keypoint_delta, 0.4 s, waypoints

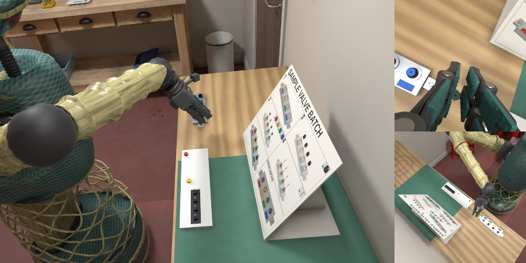R -50 681 912, 52 85 11, 21 -1 -98, 13. Base. Camera 766, -6 64 77, 99 10 0

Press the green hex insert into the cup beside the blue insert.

R504502587488500518492500546 B500500500
